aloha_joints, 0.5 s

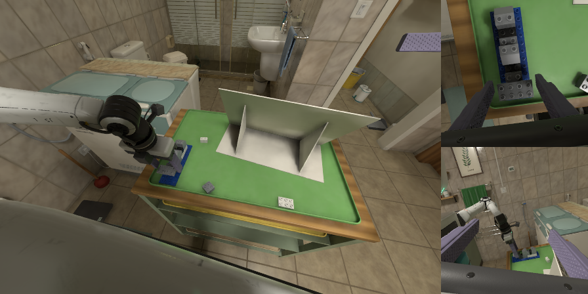R joints 55 51 -11 88 -40 88 -25, 436 -207 448, -3 100 -7, 94 1 -34, 128. L joints 110 68 -122 135 -104 72 72, 364 270 63, 18 1 -98, 6 -100 0, 76. Torso joints 395. Base. Head 15 50. Camera 144 20 499, 62 17 -77, 26 -97 0
[1.918, 1.182, -2.124, 2.351, -1.819, 1.258, 1.255, 0.59, 0.962, 0.883, -0.193, 1.543, -0.703, 1.544, -0.431, 1.00, 0.395, 0.000, 0.000, 0.000, 0.262, 0.874]

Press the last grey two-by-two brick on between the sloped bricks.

[1.960, 1.153, -2.067, 2.386, -1.746, 1.299, 1.216, 0.38, 0.961, 0.883, -0.192, 1.541, -0.702, 1.545, -0.432, 1.00, 0.395, 0.000, 0.000, 0.000, 0.263, 0.874]
